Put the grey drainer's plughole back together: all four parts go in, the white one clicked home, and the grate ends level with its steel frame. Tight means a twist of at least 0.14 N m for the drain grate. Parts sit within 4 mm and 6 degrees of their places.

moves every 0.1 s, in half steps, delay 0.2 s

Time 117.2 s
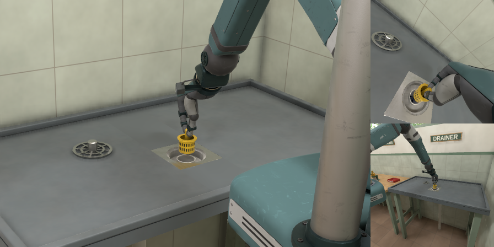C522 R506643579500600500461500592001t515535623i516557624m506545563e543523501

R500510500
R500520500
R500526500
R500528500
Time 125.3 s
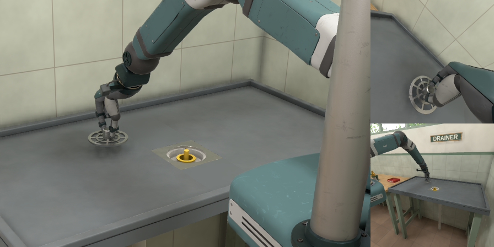C522 R462644577500600500441500581008t515530624i516562625m507545563e524538500

R600492503500514500500
R600496503500516500500
R600502503499516498500
R591508501499514498500
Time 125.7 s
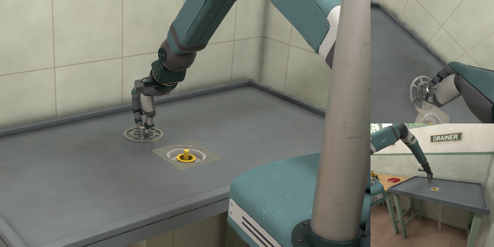C522 R483641578500600500450499586008t515530624i516562625m507545563e533528500

R574512501499512498500
R552518503499508498500
R533520502
R517514502500502500500
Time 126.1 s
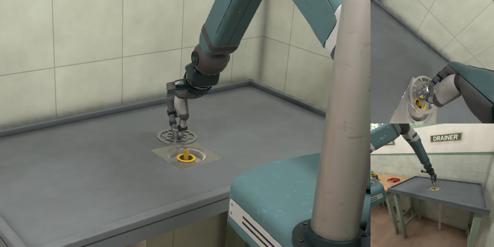C522 R502643578500600500459500591008t515530624i516562625m507545563e541524501

hold
hold
hold
R500508500t503513497
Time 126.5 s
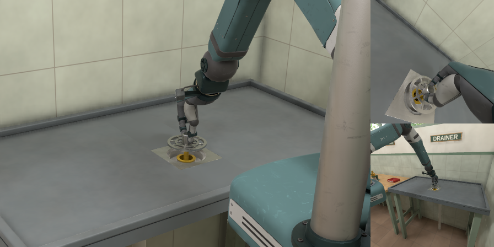C522 R506646578500600500461500592008t515530624i516562625m507545563e543525503

R500516500
R500518500
R500518500
R499520498
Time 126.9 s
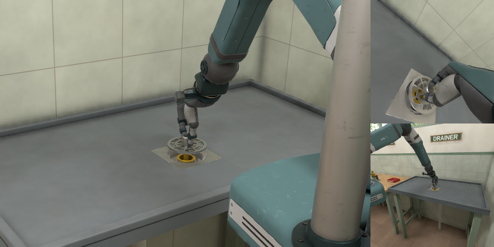C522 R506648578500600500461500592008t516530624i516562625m507545563e542526503

R500518500
R500514500
R500510500
hold
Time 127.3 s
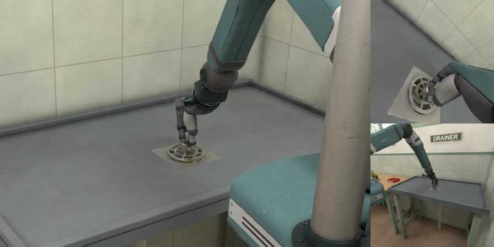C522 R506652578500600500461500592008t516531624i516562625m507545563e542529505

hold
R500502500
hold
Rt502510497i501490497
Rt500503499i500497499
Rt500499500i500501500
Rt500497500i500503500
Rt500495500i500505500
Rt500493500i500507500m500499505
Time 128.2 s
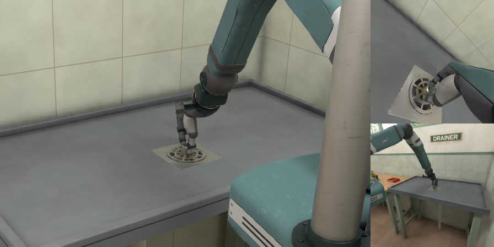C522 R506654578500600500461500592009t516529624i516563625m507545563e541530505

Rt500495500m500498507
Rt500498500i500503500m500498507
Rm499500506
Rm499501505
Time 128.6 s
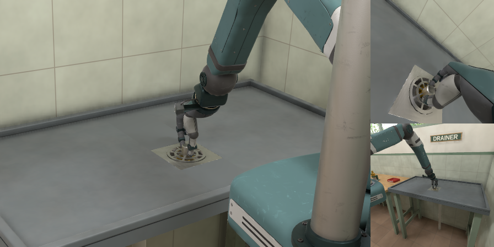C522 R506654578500600500461500592018t515523624i516570625m507543567e541530505

R500498500
R500490500
R502480503
R513474518500502500500
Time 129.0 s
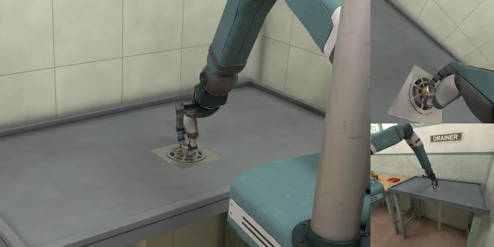C522 R506654578500600500461500592019t515523624i516571625m506543573e541530505

R521474532500506500500
R520480535500506500500
R517486530500504500500
R512494516
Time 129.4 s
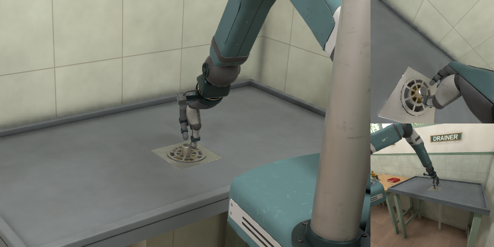C522 R509649582500600500463500593019t515523624i516571625m506543574e543528505

hold
hold
R500500500
hold
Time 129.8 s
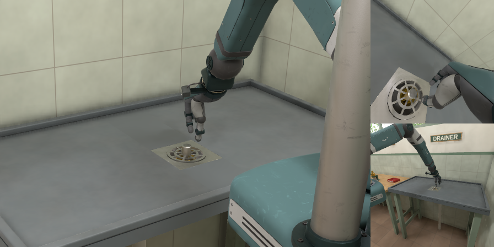C522 R511647586500600500465500594019t515523624i516571625m506543574e545528506

Rt515505500i500508501m500500505
Rt540525492i501532497m499511532
Rt550545477i506558483m497554551
Rt535560461i509558474m498598529
Rt501560456i509539475m500597494
Rt488539470i506517485
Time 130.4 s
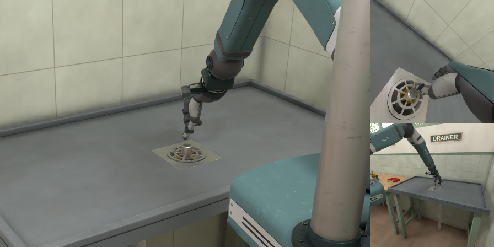C522 R511647586500600500465500594021t554544618i517604623m505555609e545528506

Rt489519484i503503497m501511492
Rt496504497i498492508m500494505
Rt498488508i491462526m499453520
Rt490472514i490430527m500412499
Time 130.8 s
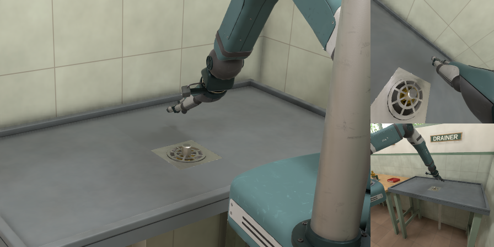C522 R511647586500600500465500594029t559601575i526642599m504649606e545528506

Rt479459510i495423516m502412467
Rt468456497i500444502m503445452
Rt476467494i501472496m502482468
Rt486483494i500490498
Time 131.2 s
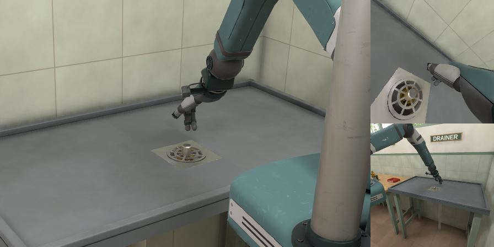C522 R511647586500600500465500594000t547578587i516577629m504561610e545528506

Rt492493499i500496499m500499494
R500502500t497498499i500497499
R503516498500502500500
R507530496t499499499
